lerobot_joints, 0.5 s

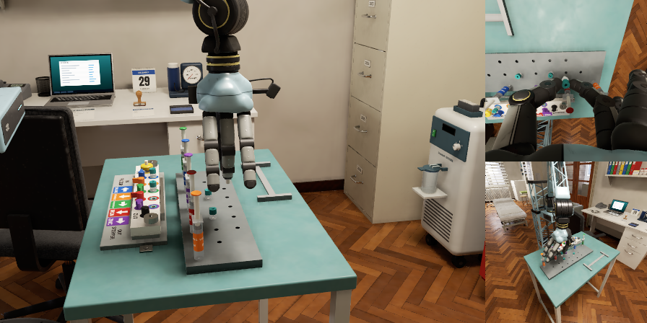R joints 34 31 0 104 -4 43 69, 602 -382 146, 0 -6 -100, -17 -98 6, 10, tips 0 -18 176, 30 115 165, 0 15 178, -30 108 169. Torso joints 524. Camera 395 -1228 466, 25 91 -34, 96 -27 -1
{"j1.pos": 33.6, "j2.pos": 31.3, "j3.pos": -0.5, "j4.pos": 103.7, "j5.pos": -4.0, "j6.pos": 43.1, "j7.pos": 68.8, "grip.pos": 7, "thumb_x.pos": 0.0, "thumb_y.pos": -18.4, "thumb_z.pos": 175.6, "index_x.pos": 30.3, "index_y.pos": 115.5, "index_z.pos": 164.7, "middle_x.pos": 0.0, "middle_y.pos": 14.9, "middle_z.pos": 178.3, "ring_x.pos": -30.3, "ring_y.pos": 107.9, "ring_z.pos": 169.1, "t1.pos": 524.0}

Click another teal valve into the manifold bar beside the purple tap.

{"j1.pos": 35.0, "j2.pos": 17.3, "j3.pos": 1.1, "j4.pos": 118.9, "j5.pos": -4.4, "j6.pos": 41.8, "j7.pos": 60.1, "grip.pos": 0, "thumb_x.pos": 0.0, "thumb_y.pos": -15.3, "thumb_z.pos": 174.4, "index_x.pos": 30.3, "index_y.pos": 109.6, "index_z.pos": 168.9, "middle_x.pos": 0.0, "middle_y.pos": 9.4, "middle_z.pos": 176.2, "ring_x.pos": -30.3, "ring_y.pos": 108.0, "ring_z.pos": 169.0, "t1.pos": 523.2}
